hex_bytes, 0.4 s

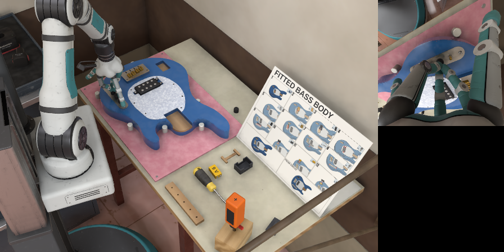R -314 1273 1356, 0 100 1, 70 -1 71, 0, tips 0 -8 146, 105 -34 136, 5 2 147, -6 1 149, -102 -33 138. Base. Camera 1354, -1 74 67, 100 2 0

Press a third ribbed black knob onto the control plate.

806810797800800800FBE8008347E28008008007E67D67E28137E27EE800800800800800800
